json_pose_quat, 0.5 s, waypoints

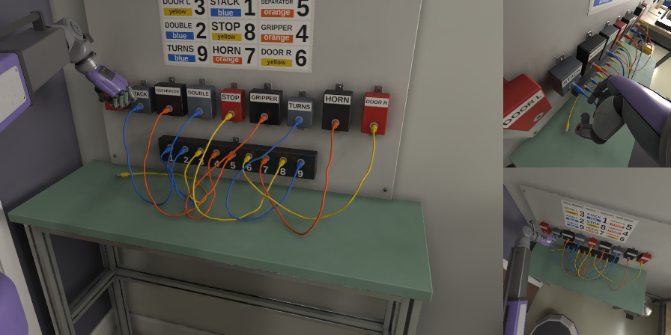R 720 398 1039, 21 35 -91, 47 -85 -22, 7, tips 17 29 104, 18 66 105, 6 36 86, -9 32 79, -18 32 70. Base. Camera -23 -525 1367, 76 49 -42, 53 -85 -1
{"arm": {"position": [0.720, 0.398, 1.039], "rotation": [0.152, -0.951, -0.225, -0.147], "gripper": 0.007, "thumb": [0.017, 0.029, 0.104], "index": [0.018, 0.066, 0.105], "middle": [0.006, 0.036, 0.086], "ring": [-0.009, 0.032, 0.079], "little": [-0.018, 0.032, 0.070]}, "base": [0.000, 0.000, 0.000]}

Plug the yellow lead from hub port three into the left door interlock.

{"arm": {"position": [0.679, 0.456, 1.042], "rotation": [0.183, -0.839, -0.496, -0.126], "index": [0.018, 0.067, 0.104], "ring": [-0.009, 0.031, 0.078], "little": [-0.018, 0.032, 0.071]}}
